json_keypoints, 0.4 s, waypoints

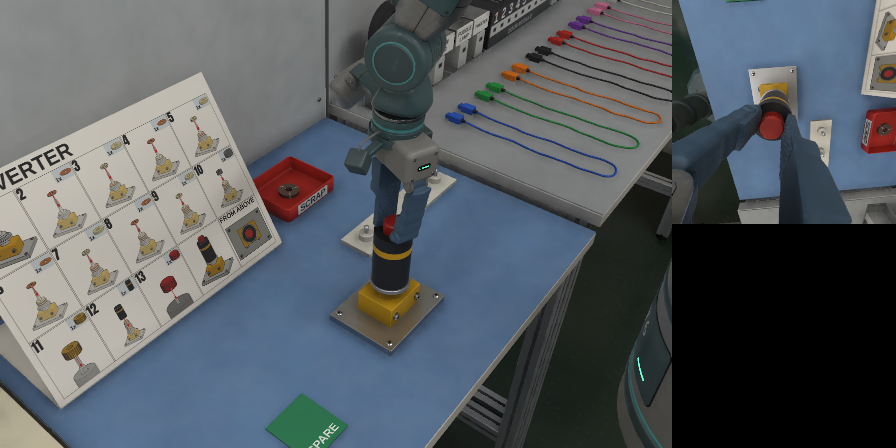R 512 -67 168, 4 -2 -100, 77 -64 4, 29. Base. Camera 334 632 748, 26 -73 -64, -94 -34 1
{"arm": {"points": [507.5, -63.8, 287.9, 493.0, -51.1, 167.0, 530.8, -82.4, 169.1]}, "base": [0.0, 0.0, 0.000]}

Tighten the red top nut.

{"arm": {"points": [500.5, -68.9, 286.9, 498.7, -54.4, 166.3, 503.2, -91.6, 167.6]}, "base": [0.2, -0.2, 0.000]}
